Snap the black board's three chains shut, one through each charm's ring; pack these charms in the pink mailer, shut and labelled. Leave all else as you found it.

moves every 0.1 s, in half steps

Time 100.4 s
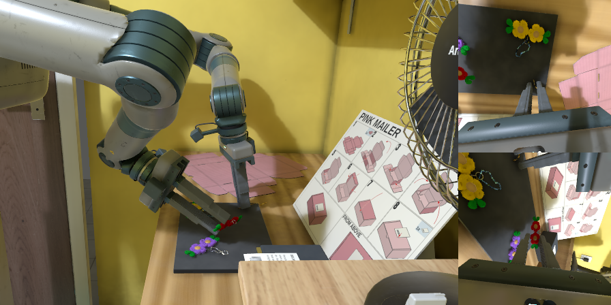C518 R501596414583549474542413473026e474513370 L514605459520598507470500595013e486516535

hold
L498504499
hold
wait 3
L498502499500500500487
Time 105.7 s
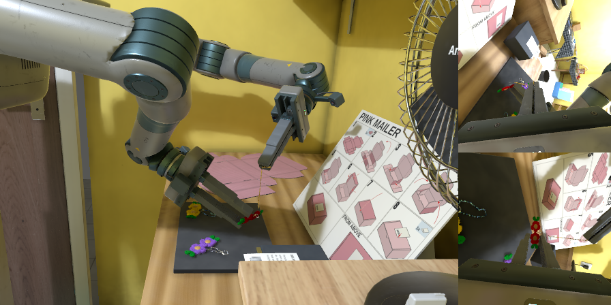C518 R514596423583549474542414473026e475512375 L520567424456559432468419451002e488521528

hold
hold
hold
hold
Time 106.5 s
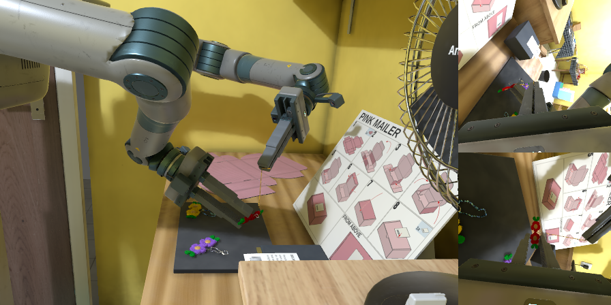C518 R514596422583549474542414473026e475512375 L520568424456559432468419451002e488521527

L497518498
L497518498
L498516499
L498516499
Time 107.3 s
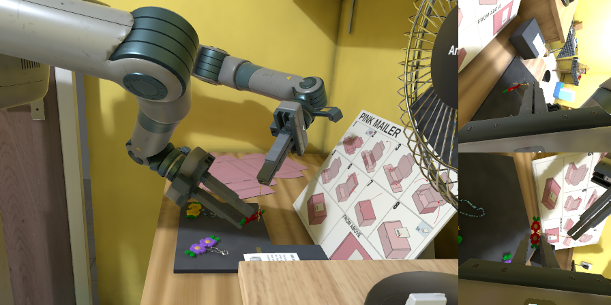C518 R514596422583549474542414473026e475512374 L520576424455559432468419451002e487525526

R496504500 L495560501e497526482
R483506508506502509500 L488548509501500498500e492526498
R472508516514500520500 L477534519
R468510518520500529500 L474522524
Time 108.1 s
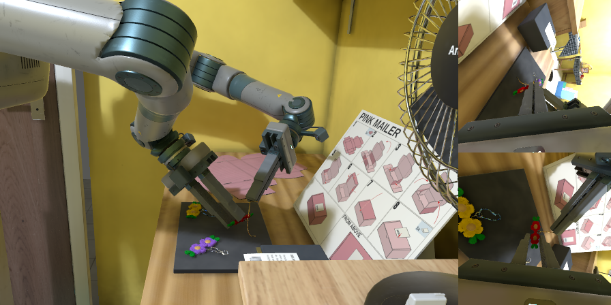C518 R508600426569571483560431460026e474509366 L515589429456559432467419451002e483531531

R477510514524500533500 L483518520
R478510513524498533500 L483518520
R478510510524498533500 L482520517
R479510511523500535500 L483520516
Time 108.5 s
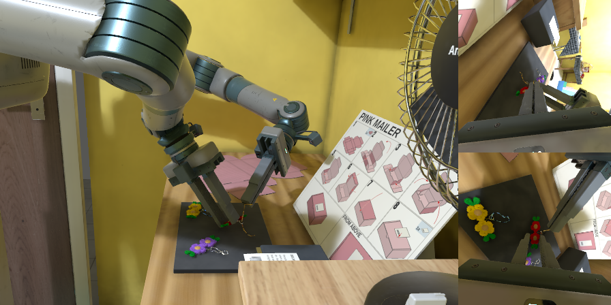C518 R504602428553584493572450452026e473508357 L513592433456559433467419451002e481532534

R479510511523500535500 L483520516
R478512513523500535500e489500456 L483520516
R478512513524500533500e488504458 L482520517
R481510512522500532500e489502460 L484520514
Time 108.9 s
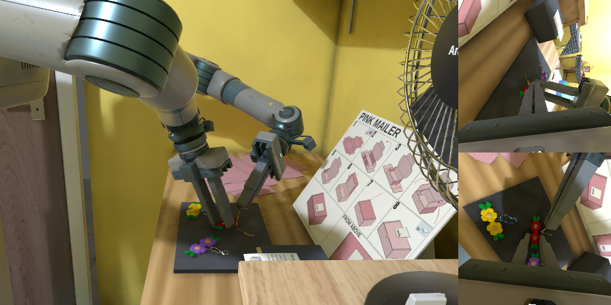C518 R501604431535593505580473447026e471508350 L510596435456559433467419451002e479534537

R483510508522500532500 L486518512
R486510508521500531500 L487518511
R487510506520500529500 L488516509
R491506504515500518500 L490510505
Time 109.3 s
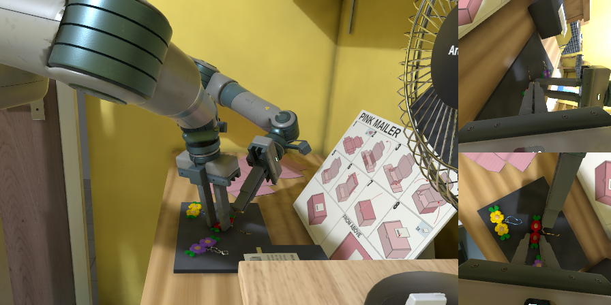C518 R499606432518597517583494445026e469509344 L509600438456559433467419451002e478536539

R492504502508500510500
hold
R496502500
hold
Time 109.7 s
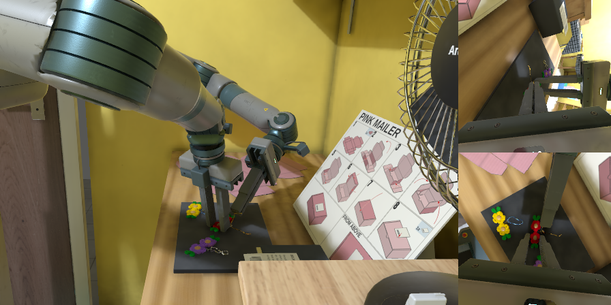C518 R499607432514597520583500444026e469510342 L508600438456559433467419451002e477536539

L498498499
hold
hold
hold
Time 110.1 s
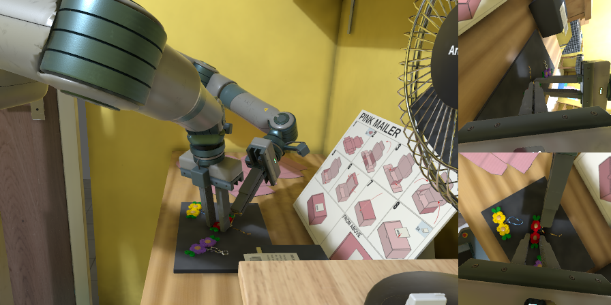C518 R499607432514597520583500444026e469510342 L508600438456559433467419451002e477536539

hold
R496502500500500500517 L493502503
R496500500 L488504509
R496484500 L483506513
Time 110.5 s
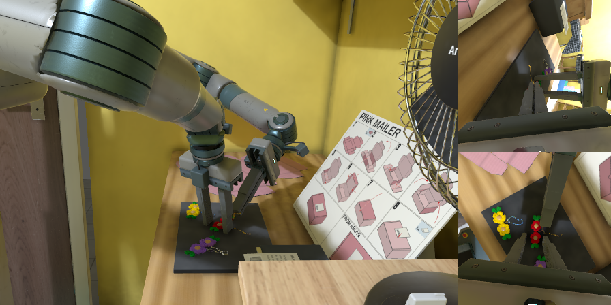C518 R499607433514597520583500444043e469510342 L507601439456559433467419451002e477536540

R500468496499504502500 L483506513
R510462480495524511500 L488504509
R519470460493546524500 L491500504
R531482453490562529500e506486513
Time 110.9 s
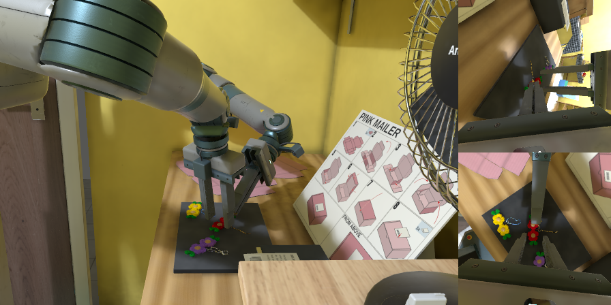C518 R500602430510598517576503435043e469507342 L505602440456559432467419451002e476537542

R538492453487570532500e509494524
R542498465484574530500e516498547
R546502479481574528500
R544508501478574524500
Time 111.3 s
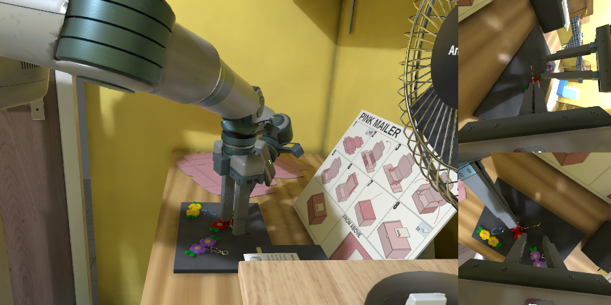C518 R507602423497600507542508410043e471506348 L505602440456559433467419451002e476537542

R539514517478568521500
R524512519482548515500
hold
hold
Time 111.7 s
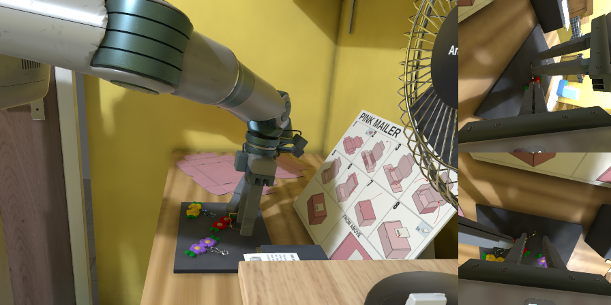C518 R512604426488599499513501401043e474509361 L505602441456559433467419451002e476537542

hold
hold
hold
hold
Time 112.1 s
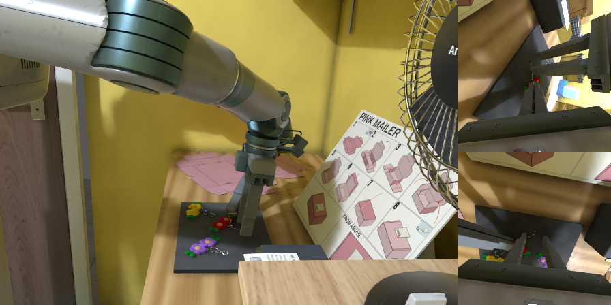C518 R513604426488599499511500401043e474509361 L505602440456559433467419451002e476537542

hold
hold
hold
R508502498497518482471
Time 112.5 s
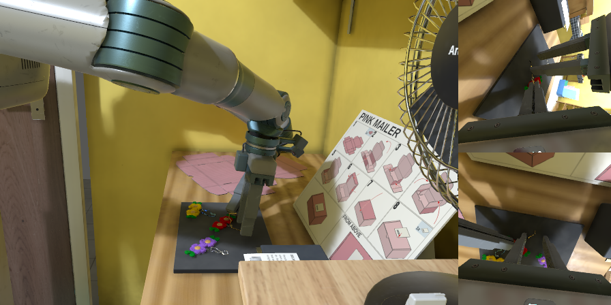C518 R513604426488599498511500401043e474508361 L505602440456559433467419451002e476537542

R520504498497536463500
R526506499498550450500
R526506499501550449500
R518512501502536462500
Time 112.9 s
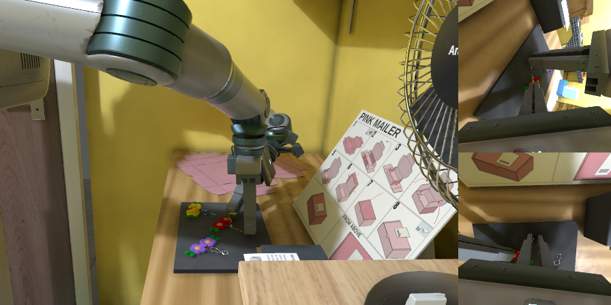C518 R517605426511599497487498401014e474505358 L505602440456559433467419451002e476537542

R509516501502522478500
hold
R500506500
hold
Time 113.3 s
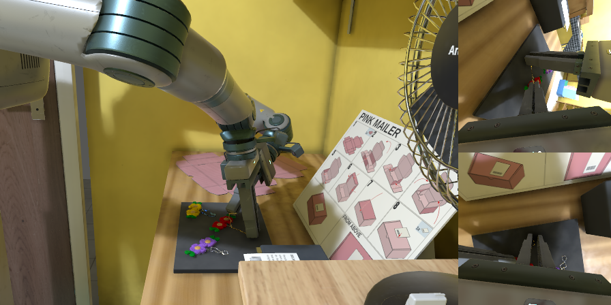C518 R518607426520598496477500403015e473506358 L505602440456559433467419451002e476537542

hold
hold
hold
hold
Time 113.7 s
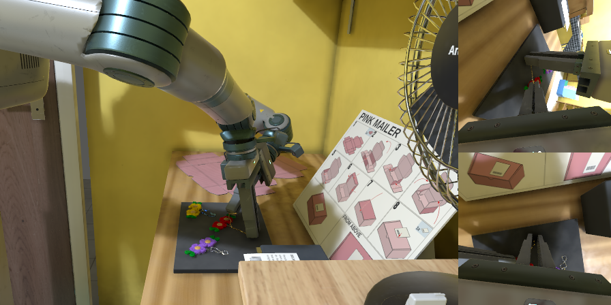C518 R518607426520598496477500403015e473506358 L505602440456559433467419451002e476537542

R498502499500500500485
R498500499
hold
hold
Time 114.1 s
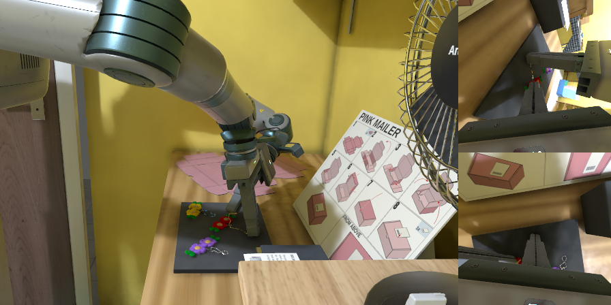C518 R518607426520598495477500403001e474506358 L505602440456559433467419451002e476537542

hold
R497500498501502498500
R499498495500520500500 L498498499
R499498490500540500500
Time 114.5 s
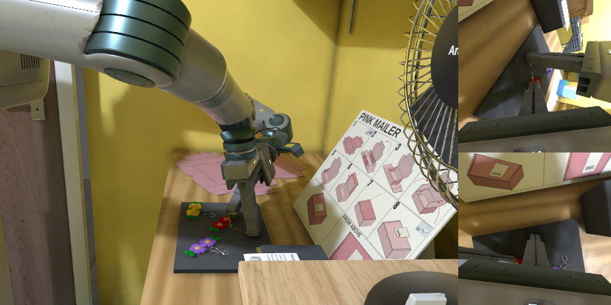C518 R518607426520598495474500403001e474506358 L505602440456559433467419451002e476537542

R498498487500556500500
R498498487500558500500
R497498489500544500500
hold
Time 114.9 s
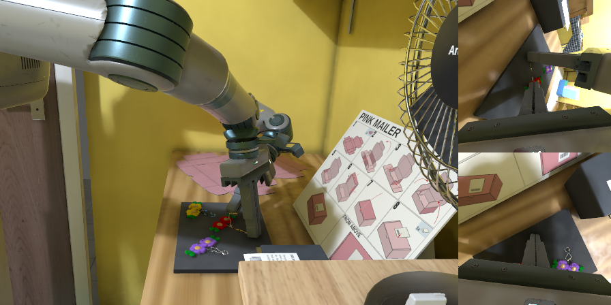C518 R518607424517598489446500416001e474508360 L505602441456559433467419451002e476537542

hold
hold
hold
hold
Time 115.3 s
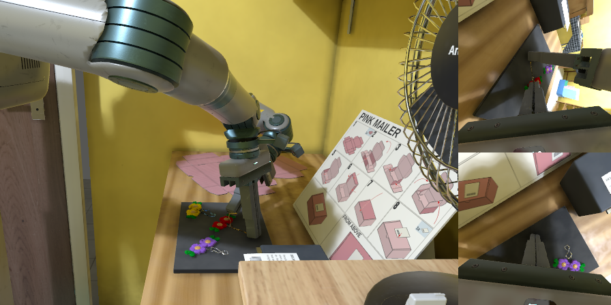C518 R518607424517598488443500418001e474508360 L505602440456559433467419451002e476537542

R498498499500500500513
hold
hold
hold
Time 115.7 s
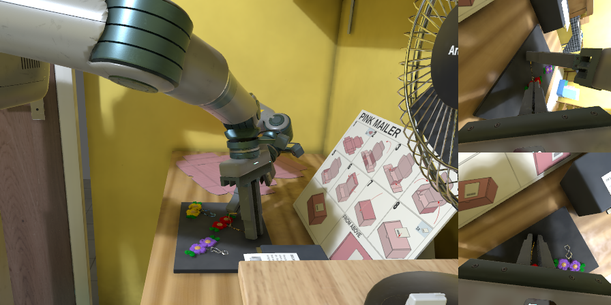C518 R518607424517598488443500418014e474508360 L505602440456559433467419451002e476537542

R496496500506500506500
R491496504515500521500
R484496507524500533500
R482496510531500542500
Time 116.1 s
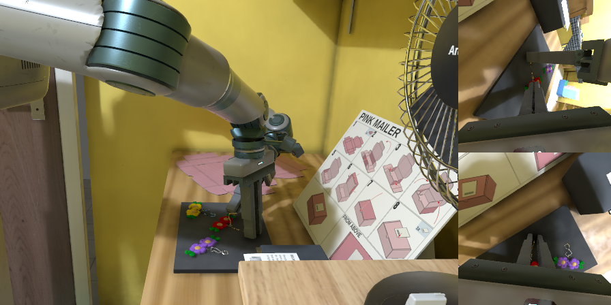C518 R518607425508600495443500418014e473509358 L505602441456559433467419451002e476537542

R477498514528500538500
R475502515518500525500
R475506515
hold
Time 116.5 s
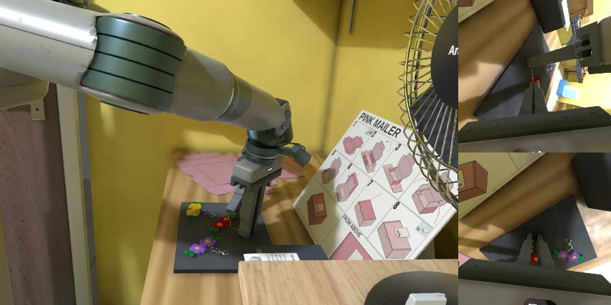C518 R514607427491599506443500418014e472514357 L505602440456559433467419451002e476537542

R490502505502500501500
hold
hold
hold
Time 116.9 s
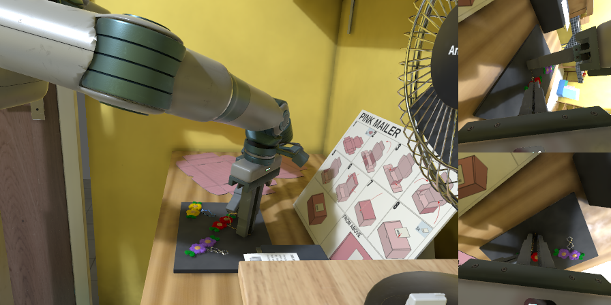C518 R513607428490599507443500418014e472514357 L505602440456559433467419451002e476537542

hold
hold
R497502498500500500497
R497502498500500500496
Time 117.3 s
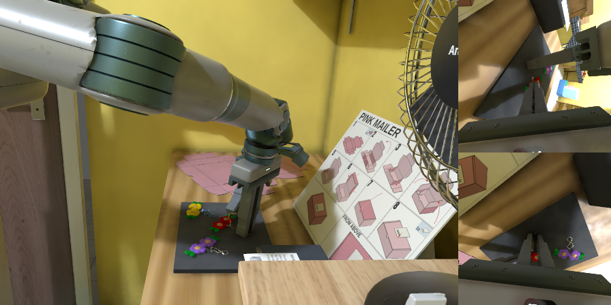C518 R513607428490599507443500418014e472514357 L505602440456559433467419451002e476537542

hold
R498500499500500500497
hold
R498500499500500500497
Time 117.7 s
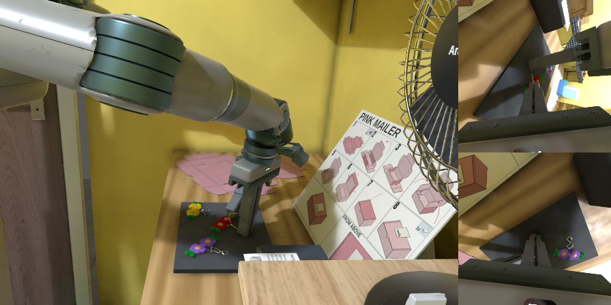C518 R513607428490599507443500418003e472514357 L505602441456559433467419451002e476537542

hold
hold
hold
hold
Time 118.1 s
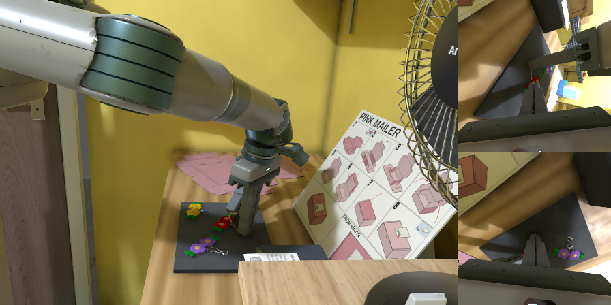C518 R513607428490599507443500418001e472514357 L505602440456559433467419451002e476537542

R497500498501500498508
R496500500505486496500 L497498498501500498500
R496498500512458491500 L498498496502502497500
R495496501518432485500e492500467 L496498495502502492500
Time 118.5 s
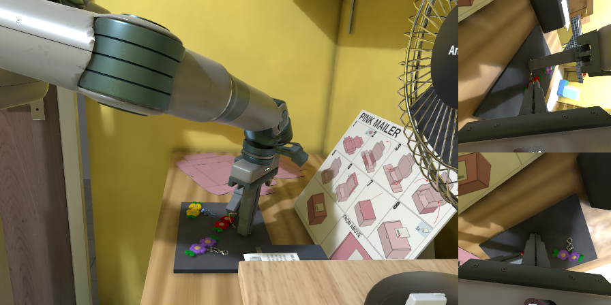C518 R513607428491599509450503414002e472514355 L505602440456560433467420451002e476537542

R495494501522416479500 L495498492503502490500
R495492501524412475500 L495498492503502490500
R495490501523410474500 L495498492503502490500
R495490501520410470500 L497498493503504490500
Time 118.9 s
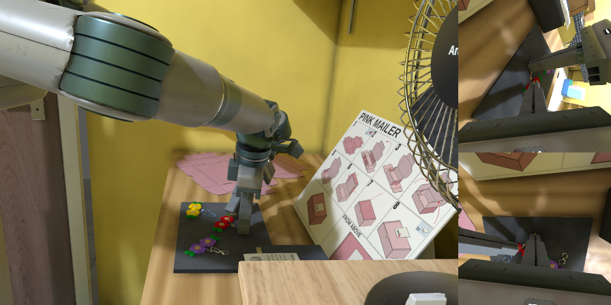C518 R512606428497598519499519402002e470514347 L505602439458563435462423450002e476535543

R495490501519412469500 L495498492503504490500
R493492503518412466500 L495498492505504489500
R495492501517412464500 L495498492503502490500
R495492501517412461500 L494498494502502489500
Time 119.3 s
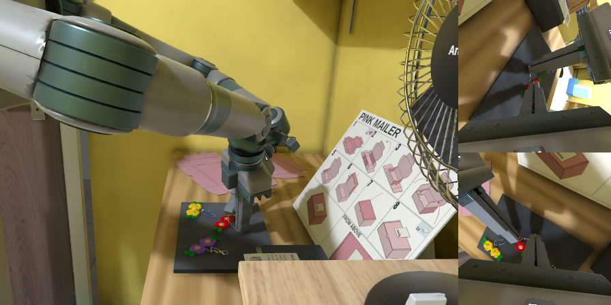C518 R512605429503596529551523417002e466516340 L504602438461567437456426449002e477534543

R496490502513414459500 L497498493502502489500
R495490501513416456500 L495498492503504490500
R493490503511416455500e481508465 L495498492505504489500
R495492501510418452500e481506465 L495498492503504490500
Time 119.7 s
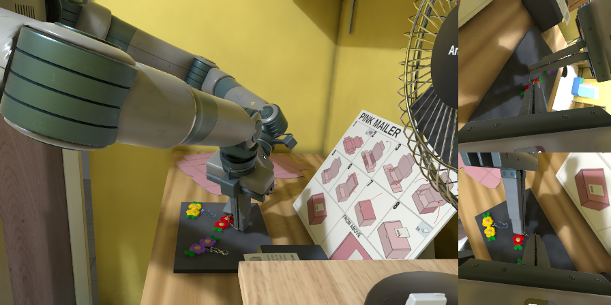C518 R511604429509592538585513449002e463518332 L504602437463570438452429449002e477533543

R493492503508418449500 L495498492503504490500
R495492501507420446500 L496500495503504490500
R493490503505422445500 L494498494503504490500
R495490501504422444500 L494498494503504490500
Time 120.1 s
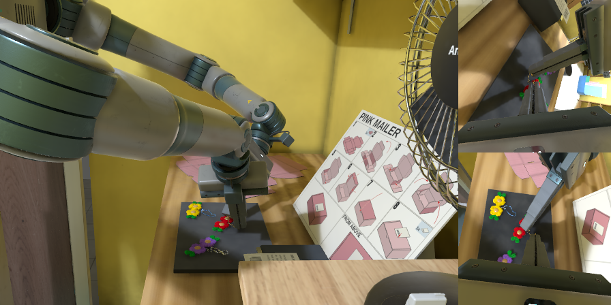C518 R511603430516586549598482500002e459519326 L503602436466573441446433449002e477531543

R493492503503424441500 L497498493505504489500
R495492501501426440500 L497498493505504489500
R493492503499428436500e484502476 L495498492503504490500
R495492501499440443500 L494498494504502493500
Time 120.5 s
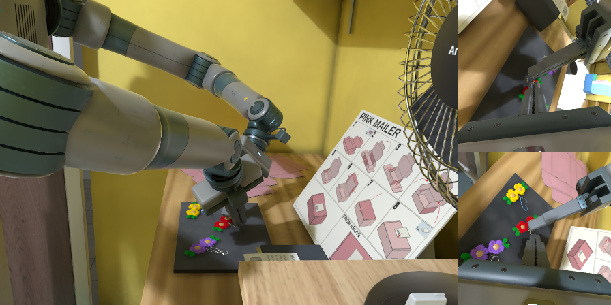C518 R510602430520580557582454535002e456520321 L503602435469576443441438448002e478530543

R496494502498462464500
R497496501500482484500
hold
hold
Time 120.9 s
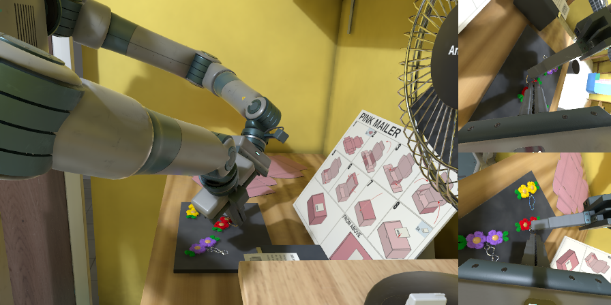C518 R510601430523575562561439551002e455520320 L503602435470578444440440448002e479529543

hold
hold
R496498500498500499500
hold
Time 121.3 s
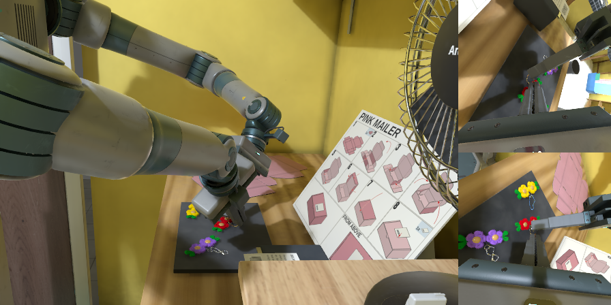C518 R510601430523575562561439551002e455520320 L503602435470578444440440448002e479529543

hold
hold
hold
hold
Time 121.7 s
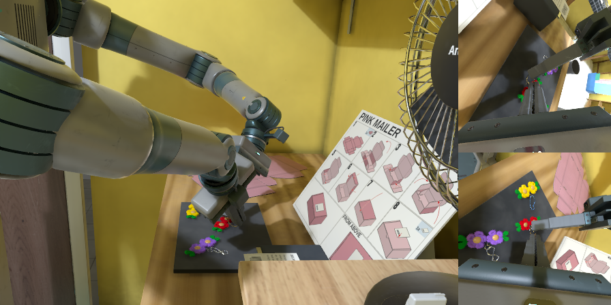C518 R510601430523576561561439552002e455520320 L503602435470578444440440448002e479529543

hold
R497498501495500492500 L498498499505500508500
R496498502490500485500 L497496501510500515500
R495498504487500478500 L498494499514500520500
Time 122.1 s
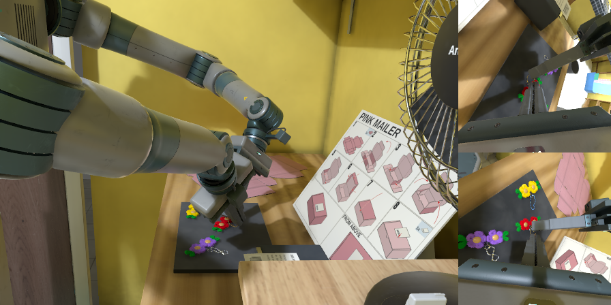C518 R510601431526576559559439553002e455520320 L503602435468578446442439446002e479529541

R497498505487500476500 L497494498514500523500
R497496505487500476500 L496494500514502523500
R498496503486500477500 L496496500514502523500
R495496504492500483500
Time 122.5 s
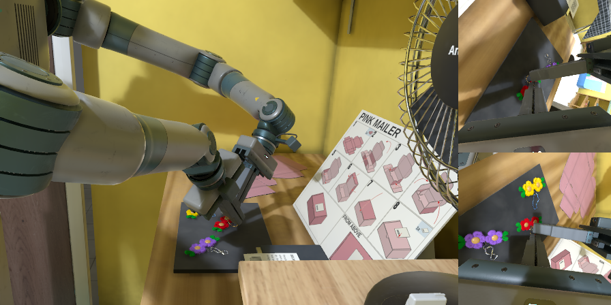C518 R510601431536576554550436558002e454524320 L503601435457577452450436442002e483528534

R493498503 L498496499506500509500
R493502500
hold
R495504497
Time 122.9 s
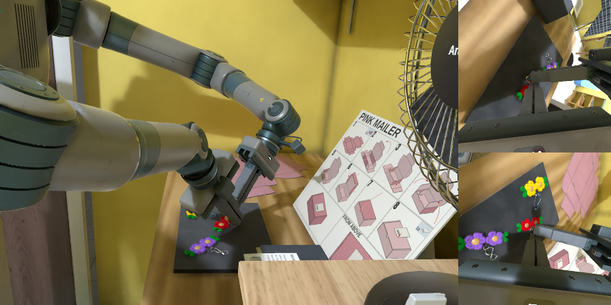C518 R509601432539576552547435559002e453527320 L503601435454576455453436440002e484528531

hold
R497502498
R497500501500500500508
R498498499
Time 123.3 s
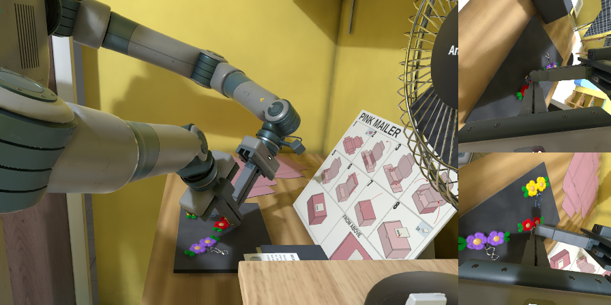C518 R509602431539576552547435559002e453527320 L503601435454576455453436440002e484528531

R500496500
hold
R503496499 L497498501
R503496499
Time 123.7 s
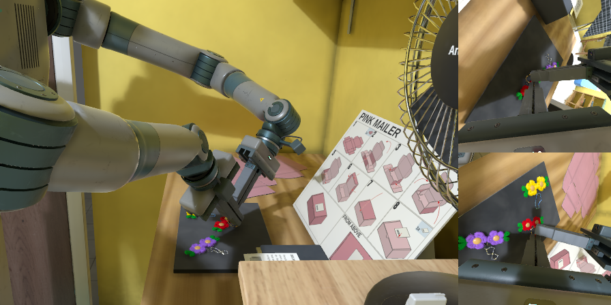C518 R509602431539576552547435559002e453526320 L503601435454576454453436440002e484528532

hold
hold
hold
hold
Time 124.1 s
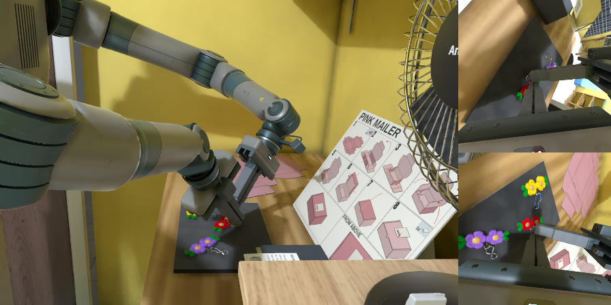C518 R510601431539576552548435559002e453526320 L503601435455576454453436440002e484528532

hold
R500498500498500499511
hold
R498498499
